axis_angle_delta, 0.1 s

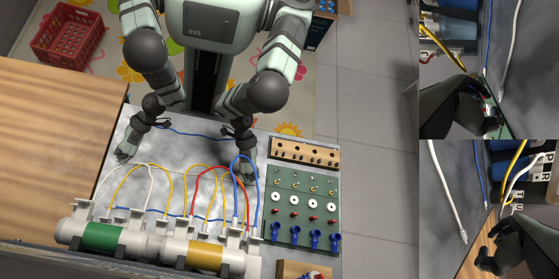R 455 -203 57, 11 -57 -81, 99 3 11, 11, tips 14 23 90, 14 56 91, 5 37 63, -8 33 55. L 437 224 36, 9 56 -82, -100 6 -7, 11, tips 15 -23 90, 15 -55 92, 5 -37 63, -8 -34 55. Base. Camera 752 38 956, -41 3 -91, -16 98 10

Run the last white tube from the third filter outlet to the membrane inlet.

right position: -0.2 -0.2 -2.4; rotation: -0.12 -0.36 -0.93 1.3; gripper: 1.1; thumb: 0.0 0.0 0.0; index: 0.0 0.0 0.0; middle: 0.0 0.0 0.0; ring: 0.0 0.0 -0.1
left position: 0.7 0.0 -0.5; rotation: 0.07 -0.46 0.89 5.5; thumb: 0.0 0.1 0.0; index: 0.0 0.0 0.0; middle: 0.0 0.0 0.0; ring: 0.0 0.0 0.0
base: 0.0 0.0 0.0
